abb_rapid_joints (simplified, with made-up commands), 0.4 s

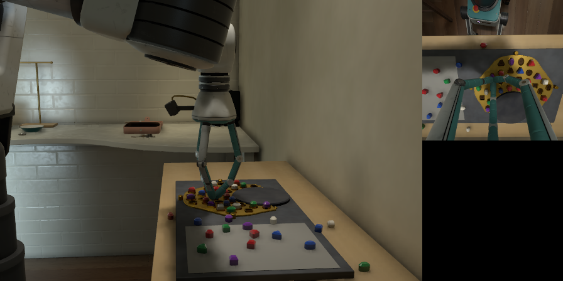R joints 79 13 -94 115 75 -89 36, 421 108 43, 0 0 -100, 38 92 0, 0, tips 0 -4 199, 5 4 199, -4 4 200. Torso joints 336. Base. Camera 469 -741 301, -6 98 -17, 100 6 0
MoveAbsJ [78.8,13.0,-94.5,115.4,74.5,-89.3,35.6], v10, fine, tool0;
g_MoveTo 0.0;
Set_thumb [0.0,-3.9,199.4];
Set_index [5.2,4.0,199.4];
Set_middle [-4.1,4.2,199.8];
Set_torso [336.2];
Set_base [0.0,0.0,0.0];

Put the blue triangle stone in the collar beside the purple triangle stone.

MoveAbsJ [80.8,21.7,-92.1,116.0,77.1,-89.2,26.6], v200, fine, tool0;
g_MoveTo 22.0;
Set_thumb [0.0,-16.9,199.4];
Set_index [15.2,8.9,199.6];
Set_middle [-15.3,9.0,199.2];
Set_base [0.4,-0.3,0.0];
